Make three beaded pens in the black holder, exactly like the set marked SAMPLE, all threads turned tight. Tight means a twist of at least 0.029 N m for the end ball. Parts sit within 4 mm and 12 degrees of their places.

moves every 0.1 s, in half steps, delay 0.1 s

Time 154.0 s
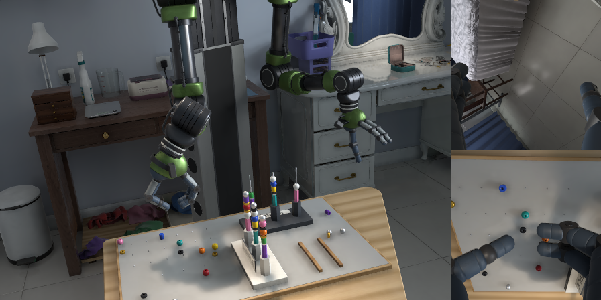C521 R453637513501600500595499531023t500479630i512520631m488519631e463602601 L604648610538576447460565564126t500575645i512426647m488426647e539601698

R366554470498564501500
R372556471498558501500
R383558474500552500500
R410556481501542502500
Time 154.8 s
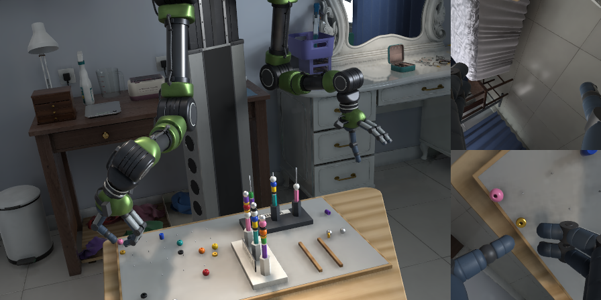C521 R421654505500600500597500476023t500479630i512520631m488519631e455598585 L604648610538576447460565564126t500575645i512426647m488426647e539601698

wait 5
R501498502
hold
hold
R501516502499502498500
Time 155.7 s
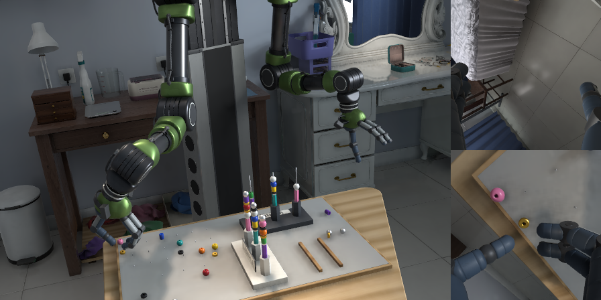C521 R420655505500600500597500474023t500479630i512520631m488519631e455597585 L604648610538576447460565564126t500575645i512426647m488426647e539601698

R499532503
R498540504
R499536503
hold
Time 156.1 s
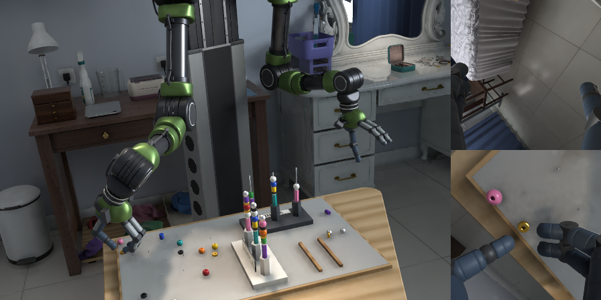C521 R420660505500600500596500473023t500479630i512520631m488519631e454597585 L604648610538576447460565564126t500575645i512426647m488426647e539601698

hold
hold
R499500503
hold
hold
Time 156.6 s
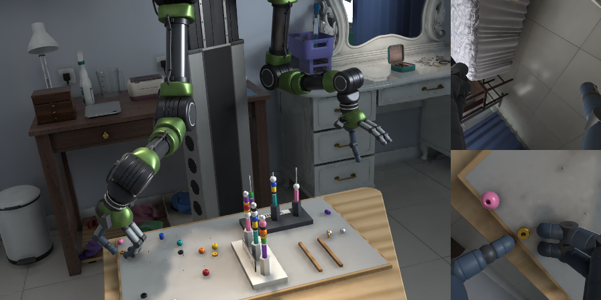C521 R420662505500600500596500473023t500480629i512520631m488519631e454597584 L604648610538576447460565564126t500575645i512426647m488426647e539601698

hold
R498498504
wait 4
R501498502t500504500i500496500m500496500
Rt500505500i500495500m500495500
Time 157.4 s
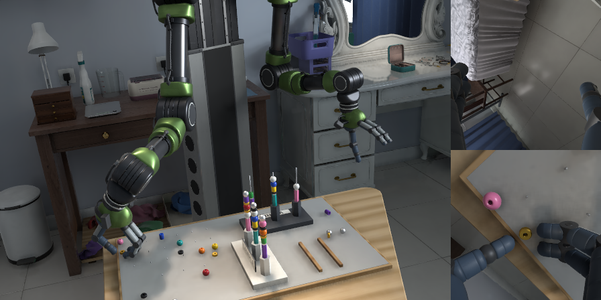C521 R419662505500600500596500473022t500480630i512519631m488519631e454597585 L604648610538576447460565564126t500575645i512426647m488426647e539601698

Rt500501500i500495500m500495500
Rt500500499i500495500m500495500
Ri500495500m500495500
Ri500495500m500495500
